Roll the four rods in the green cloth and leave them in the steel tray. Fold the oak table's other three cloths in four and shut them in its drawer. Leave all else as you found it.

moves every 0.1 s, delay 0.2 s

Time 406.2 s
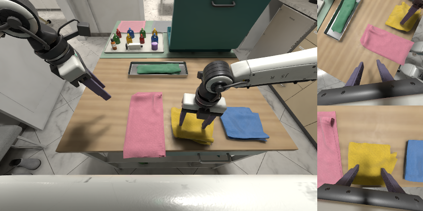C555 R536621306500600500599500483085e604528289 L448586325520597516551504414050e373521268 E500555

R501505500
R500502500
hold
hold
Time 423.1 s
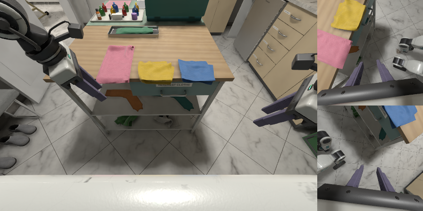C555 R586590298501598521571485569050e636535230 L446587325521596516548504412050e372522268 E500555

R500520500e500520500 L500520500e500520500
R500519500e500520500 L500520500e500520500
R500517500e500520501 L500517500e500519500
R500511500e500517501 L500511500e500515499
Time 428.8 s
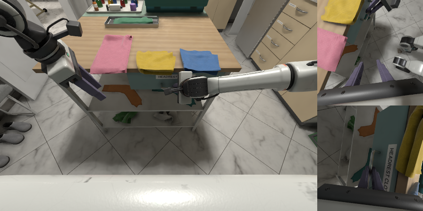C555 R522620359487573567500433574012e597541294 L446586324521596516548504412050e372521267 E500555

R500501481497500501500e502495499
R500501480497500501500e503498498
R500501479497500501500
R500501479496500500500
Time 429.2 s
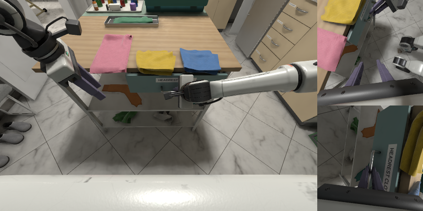C555 R522619351487575565500434575012e598539293 L446585325521596516548504412050e372521267 E500555

R500501478496501500500
R500501477495500500500
R500501476494500501500
R500501476493500501500
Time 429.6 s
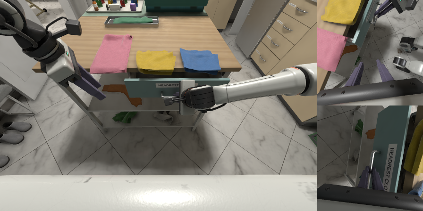C555 R521619342487578561500439579012e600539293 L446585325521596516548504412050e372521267 E500555

R500501475493500501500
R500502475493501501500e502495499
R500502475492501500500
R500502476492501500500
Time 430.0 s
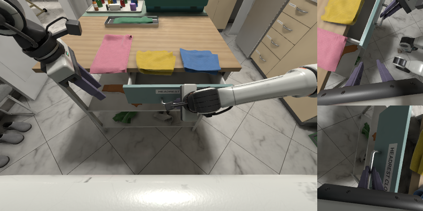C555 R521620332487584553500446584012e601538292 L446585325521596516548504412050e372521268 E500555

R500502476493500501500
R500502476493500501500
R500502477493501501500
R500502478493501500500
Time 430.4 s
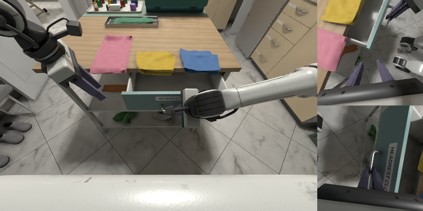C555 R521620321487589545500455589012e602537291 L446586325521596516548504412050e372521268 E500555

R500502479493501500500
R499502480493500501500
R499502481494500501500
R500502483494501501500e501498500
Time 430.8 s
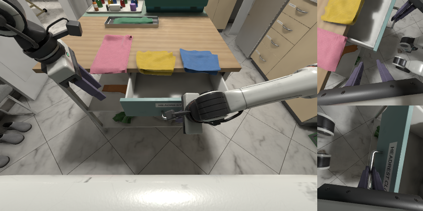C555 R521620313487592536500464593012e602537291 L446586325521596516548504412050e372521268 E500555

R500502485495501501500e500498500
R500502487496501500500
R499502489496501500500
R499501494
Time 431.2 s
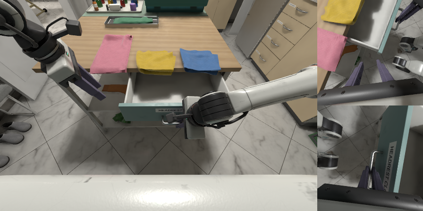C555 R521620306487594530500470595012e602535291 L446585325521596516548504412050e372521268 E500555

hold
R499501499499500501500
hold
hold
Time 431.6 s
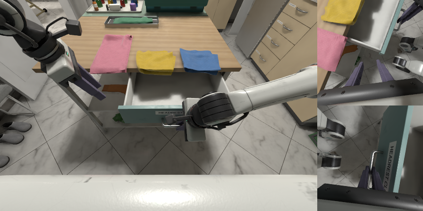C555 R521620305487595528500472596012e602535291 L446585325521596516548504412050e372521268 E500555

R499501498
R499501496498501501500
R499501494
R499501492498501501500
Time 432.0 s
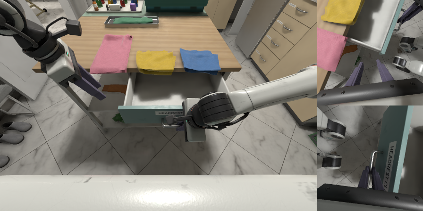C555 R521620304487595527500472596012e602535291 L446585325521596516548504412050e372521268 E500555

R499502490497500501500
R499502490496500501500
R499502489496501501500
R499501489496501501500
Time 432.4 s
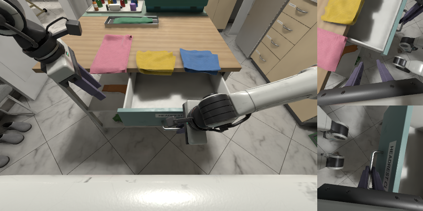C555 R521620300487596524500476597012e602536291 L446585325521596516548504412050e372521268 E500555

R499501488
R499501489497501500500
R499501488496501500500
R499501489496500501500
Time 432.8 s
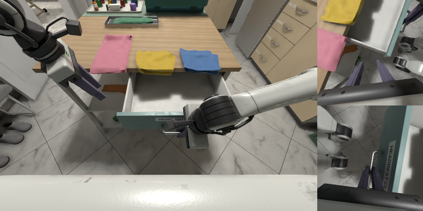C555 R521620295487597520500480598012e602536291 L446585325521596516548504412050e372521268 E500555

R499501489497500501500
R499501490497501501500
R499501491
R499501492498501501500e499498501
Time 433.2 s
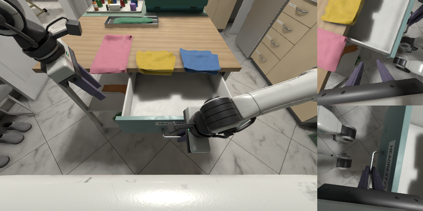C555 R521620291487598516500484599012e602536291 L446585325521596516548504412050e372521268 E500555

R499501492498501500500e499497502
R499501494498501500500
R499501497
hold
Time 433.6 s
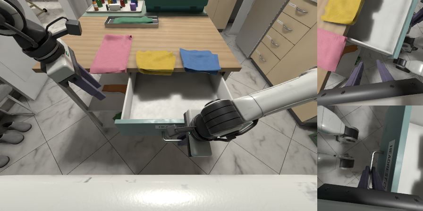C555 R521620288487598514500486599012e602536291 L446585325521596516548504412050e372521268 E500555

hold
R499501500499501501512
hold
hold
hold
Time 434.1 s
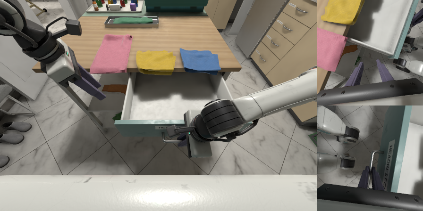C555 R521620288487598513500487599012e602536291 L446585325521596516548504412050e372521268 E500555

R499501501
hold
hold
hold
hold
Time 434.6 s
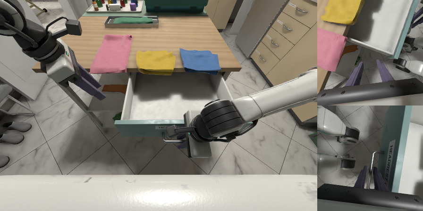C555 R521621288486598513501487599024e602536291 L446585325521596516548504412050e372521268 E500555

hold
R501489499 L501497501501501500500
R502478497 L503494502502502500500
R502471496 L504492502503503500500
R503469497500499500504 L504491502503503500500
R504470499 L504490503503504500500
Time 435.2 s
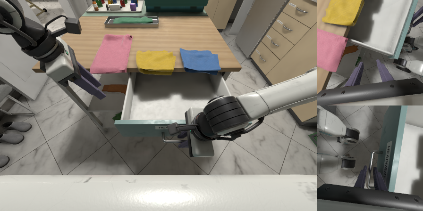C555 R521614287486598513501487599024e603531290 L447583325521596518546506412050e372521268 E500555

R505472502500500500508 L505490503503504500500
R505473504500500501500 L506491503504504500500
R505473506500500502510e513484486 L506491504504504500500
R505475507 L506491504505504500500
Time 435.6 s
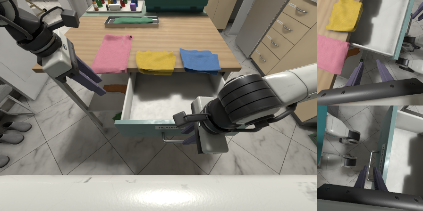C555 R523601287485598513501487599032e608524286 L449579326523595521541511410050e373520268 E500555

R503477509501500502505 L507491505505504500503
R501480513502500502500 L507493506505504500500
R499483517503500502505 L508494506506505500504
R497484524505499503500 L509494507508505500500
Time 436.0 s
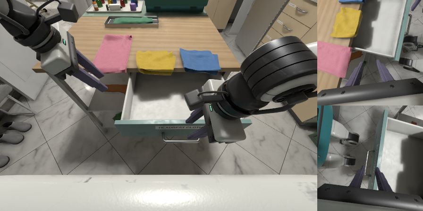C555 R525590290482597515501485599040e612519281 L452575328524593527535517408052e374519269 E500555

R496485530507499504505 L511494509509505500500
R495486534509499504500 L513494510510505500500
R495487537511499504505 L513494511511505500505
R494488538512499504500e503501498 L514495512512505500500
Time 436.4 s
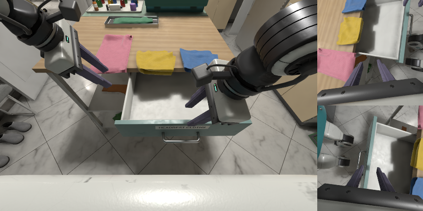C555 R524583302477595523501477597050e614519279 L456573332527589536528529408054e374518269 E500555

R494488538512499504505e503500498 L515495513512505501500
R494489536512499504500e501501499 L515495513513506501500
R494490532512499503500 L515495513513506501504
R494490529512499502500 L516495513514505501500
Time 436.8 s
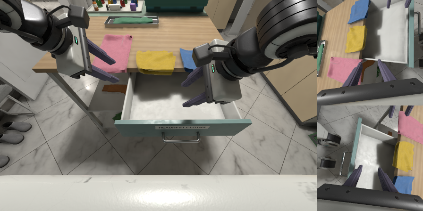C555 R521577319472588538501460592060e614520278 L463570337529582550521546413059e375518271 E500555

R494490527512499502505 L517495514514505501500e506499508
R494491526513499502500 L516495514514505502500e507499509
R493491526515499502500 L515495514514505502505e506502509
R493491526516499502500 L515496513513505502500
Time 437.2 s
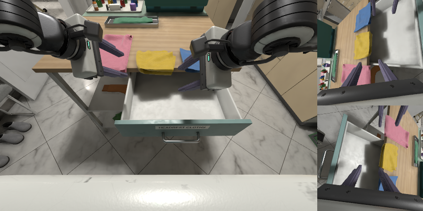C555 R519573332468579553501444583065e614521280 L470568343533570563513563424063e378518275 E500555

R493492524516499502505 L514496512512504502500
R494493523515499501500 L514496512512504502500
R493492522514499501500 L513496511511504502504
R493492520514499501500 L511497510510503502500
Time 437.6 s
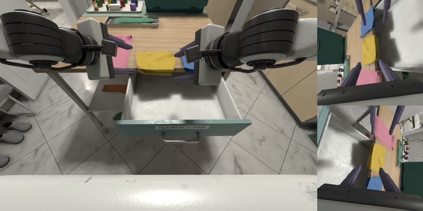C555 R516570343466563569501426568070e613525281 L477566349535558574506577437068e381521280 E500555

R494494518513499501505 L510497509509502501503
R496495515510499501500 L509498508508502501500
R497496512508499501500 L507498506506502501500
R498498507 L504498503504501501500
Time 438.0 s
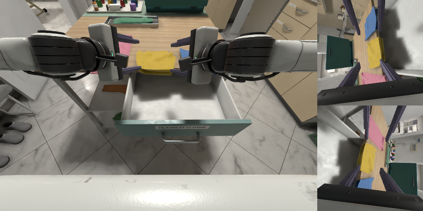C555 R513567351464548580500415552075e611529283 L482565353538547580501586449075e384524283 E500555

R499499502502500500500
R500499500
hold
L499501500
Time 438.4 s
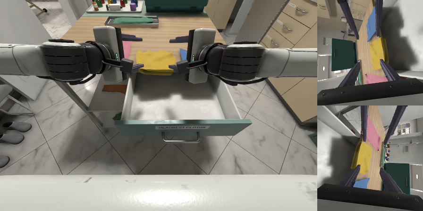C555 R513566354463543582500412547075e611531284 L483564354538543582499588453075e385524284 E500555

R500505500e500501499 L499505500e500502499
R500513500e500508499 L500512500e500509500
R500520500e500518500 L501519500e500518500
R500524500e500523500 L500524500e500523501
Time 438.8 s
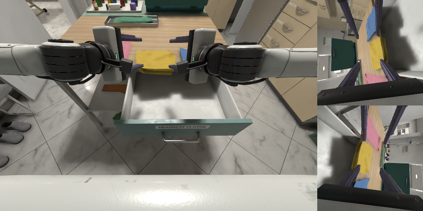C555 R513566354463543582501412547075e611530284 L483564354538544582499588453075e385524284 E500555

R500524500e500523500 L500525500e500523501
R500521500e500521500 L500522500e500521500
R500521500e500521500 L500521500e500521500
R500520500e500521500 L500520500e500520500
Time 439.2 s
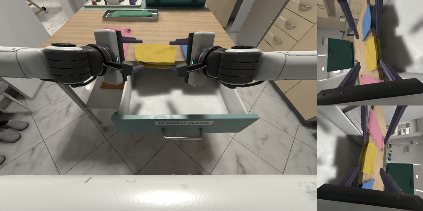C555 R513567354463543582501412547075e611531284 L483566354538543582500588453075e385525284 E500555

R500516500e500517499 L500516500e500517499
R500509500e500510499 L500508500e500511499
Re500505500
hold
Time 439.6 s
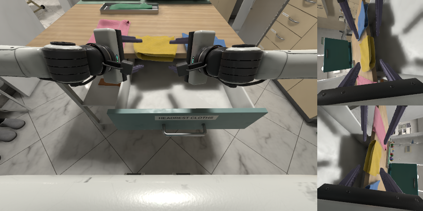C555 R513566354463543582500412547075e611529284 L483564354538543582500588453075e385524284 E500555

hold
hold
R499505506 L500504506
R498509511 L500506512
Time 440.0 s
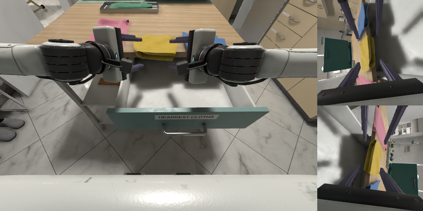C555 R513566354464543582500412547075e611530284 L483564354538543582500588453075e385524284 E500555

R498512514 L500508515
R499510516 L500507515499500500497
R500507518 L500505516
R500505517499499500497 L500503516
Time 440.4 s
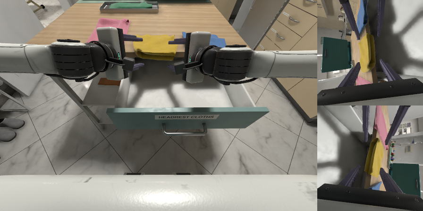C555 R512570360464543582501412547075e609533286 L483567360538544581500588453075e386525286 E500555

R499503514 L499502514
R500500511500500500500 L500501510501501500494
R500497504501500500493e498497501 L500498505
R500494498500500500488e501493499 L500495500500500500496
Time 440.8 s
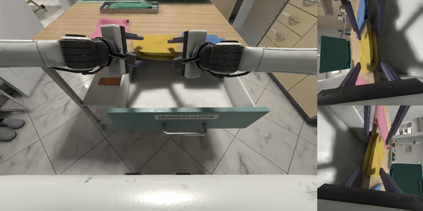C555 R512571366463544582500412548072e608533287 L483568366538544581499588453068e387526287 E500555

R500490494500500500500 L500493498
R501489493500501500493 L500492498500500500494
R500489495 L500492498e501493499
R500491498500500500492 L500493498500500500494e501493499
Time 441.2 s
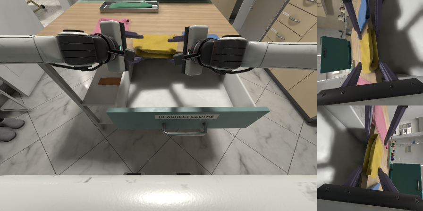C555 R512567364463544582500412547053e608530286 L483565366539544581499588453058e387525286 E500555

R500492499 L500495498e501494499
R500492499500500500493 L500496499500500500494e500497499
R500493502 L500495502
R500494506500500500497 L500495504
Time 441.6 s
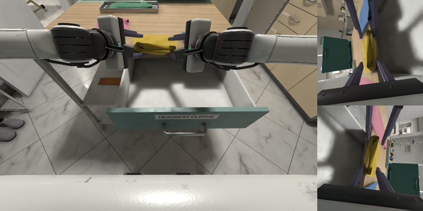C555 R512563364463544582500412547038e608528286 L483563365538544581499588453046e387522286 E500555

R500496508 L500497505
R500500508500500500497 L500499506500500500496
R500502507 L500501506
R500502506 L500501504
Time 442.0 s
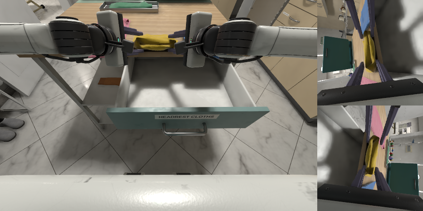C555 R512562367463544582500412547032e608527286 L483561367539544581499588453042e388521286 E500555

L500501502
R500501501
hold
hold
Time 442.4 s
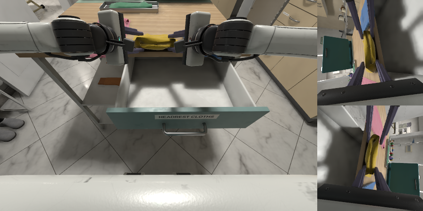C555 R512562368463544582500412547032e607528287 L484561369539544581499588453042e388522287 E500555

hold
R500500500500500500490 L500500500500500500460
R500500500500500500490 L500500500500500500460
R500500500500500500490 L500500500500500500460
hold
L500500500500500500463
R500500500500500500490
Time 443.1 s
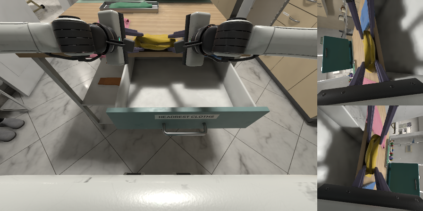C555 R512562368463544582500412547022e607528287 L484561368539544581499588453015e388522287 E500555

R500500500500500500490
R500500500500500500493
R500500500500500500493
R500500500500500500493
hold
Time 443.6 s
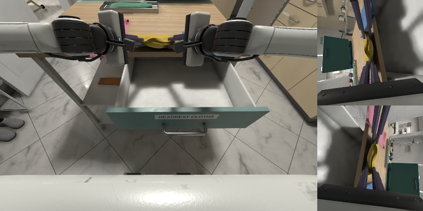C555 R512562368463544582500412547014e607528287 L484561368539544581499588453005e388522287 E500555

hold
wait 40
R500493500497500500500 L499494500497500500500
R500486499494500500500 L499487499494500500500
R500481498492500500500 L500482498492500500500
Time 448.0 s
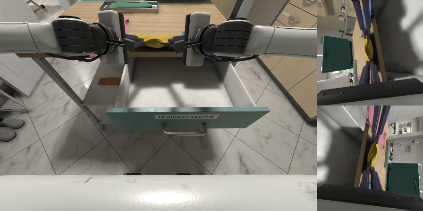C555 R512561368463545581500413549006e607526287 L483561368538545580499587451005e388521286 E500555

R500479498490500500500e495475498 L500481499490500500500
R500478498489500500500e494475498 L500479498489500500500
R500478497489500500500e493480499 L500478497489500500500
R500480497489500500500e493483499 L500481497489500500500
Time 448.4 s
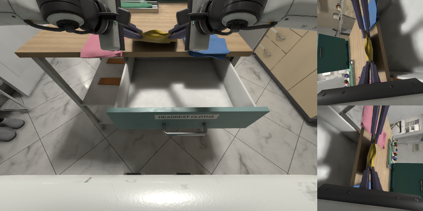C555 R512553368463556574501421561006e605517286 L483552368538556573499579439005e390512285 E500555

R500482496490500500500 L501484496489500500500
R501484494490500500500 L501486494490500500500
R502487492490500500500 L502486492490500500500
R503488490491500500500 L503489490490500500500
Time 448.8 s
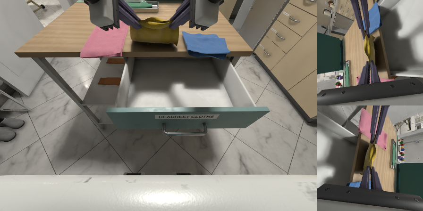C555 R512544366463567564501431573006e602510286 L483544366538567563499569427005e393506285 E500555

R505490489491500500500 L504490488491499500500e509489501
R505492488491500500500 L505492487491499500500e508489500
R505495487492500500500 L505495487492500500500
R506499487493500500500 L505499488493501500500
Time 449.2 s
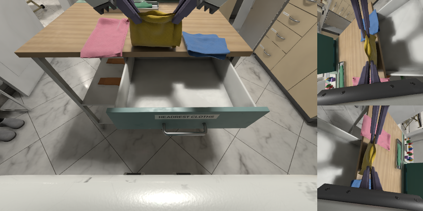C555 R514540361463576554501442582006e601507285 L485540361538576553500558418005e397502285 E500555

R507502488493500500500 L506503488493500500500
R508507488493500500500 L507507488493500500500
R508510487494500499500 L508510487493500500500
R508511487494500499500 L508511487494500500500
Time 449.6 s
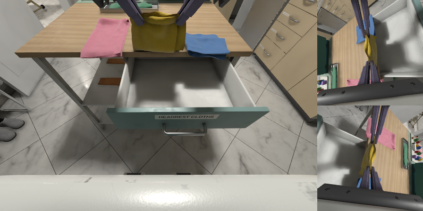C555 R517541355462581545501451587006e602507284 L488541355538581545499549413005e400501286 E500555

R509512487494500500500 L508512487495500500500
R508513488495500500500 L507512488495500500500
R508512489495500500500 L507512489495500500500
R506510491496500500500 L506510491496500500500
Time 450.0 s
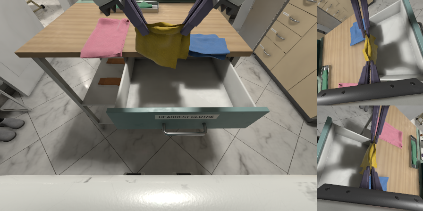C555 R520546349463584539501459591006e605510283 L491546350538584538499541409005e401501288 E500555

R505507493497500500500 L505508493497500500500
R503504496 L502504496
hold
hold
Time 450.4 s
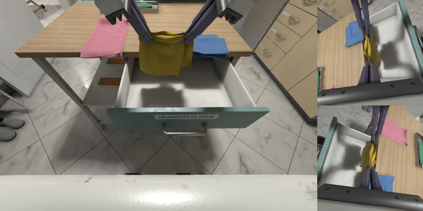C555 R522549346462586535501463593006e608511282 L493549346538586534499537407005e402502289 E500555

hold
hold
hold
hold
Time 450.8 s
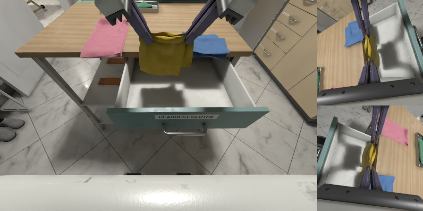C555 R522549346462586535501463593006e608511282 L493549347538586534499537407005e402502289 E500555

hold
hold
hold
hold
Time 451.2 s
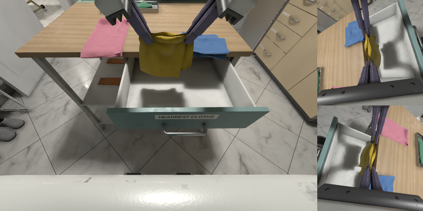C555 R522549346462586535501463593006e608511282 L493549347538586534499537407005e402502289 E500555

hold
hold
hold
hold
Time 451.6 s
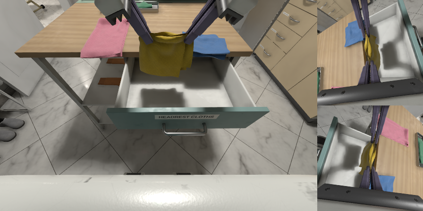C555 R522549346462586535501463593006e608511282 L493549347538586534499537407005e402502289 E500555

hold
hold
hold
hold
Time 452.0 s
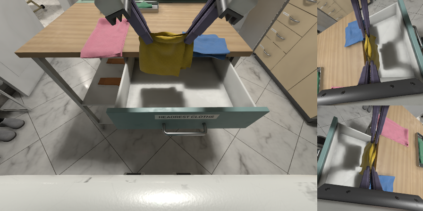C555 R522549346462586535501463593006e608511282 L493549347538586534499537407005e402502289 E500555

hold
hold
hold
hold
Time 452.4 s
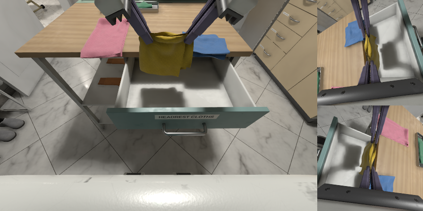C555 R522549346462586535501463593006e608511282 L493549347538586534499537407005e402502289 E500555

hold
hold
hold
hold
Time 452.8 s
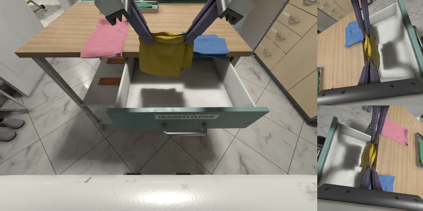C555 R522549346462586535501463593006e608511282 L493549347538586534499537407005e402502289 E500555

hold
hold
hold
hold
